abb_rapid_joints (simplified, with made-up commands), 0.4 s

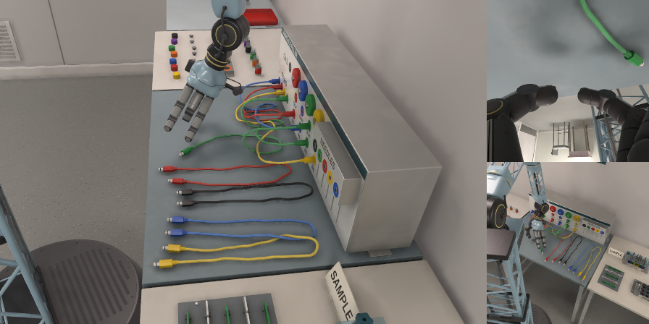R joints 7 71 -9 107 39 31 83, 494 -67 914, -34 26 -91, -68 -73 4, 26, tips 0 -26 158, 30 124 157, 0 23 160, -30 125 157. Torso joints 857. Camera 34 -1026 1566, 44 65 -62, 84 -54 3
MoveAbsJ [6.7,71.0,-8.9,107.4,39.2,31.3,83.1], v10, fine, tool0;
g_MoveTo 25.6;
Set_thumb [0.0,-25.5,157.6];
Set_index [30.3,124.3,157.3];
Set_middle [0.0,23.4,160.1];
Set_ring [-30.3,124.8,156.8];
Set_torso [856.9];

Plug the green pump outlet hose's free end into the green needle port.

MoveAbsJ [6.1,70.8,-9.9,107.9,35.2,29.3,78.1], v50, fine, tool0;
g_MoveTo 25.4;
Set_thumb [0.0,-25.6,157.7];
Set_index [30.3,124.8,157.3];
Set_middle [0.0,23.2,160.2];
Set_ring [-30.3,124.2,156.9];
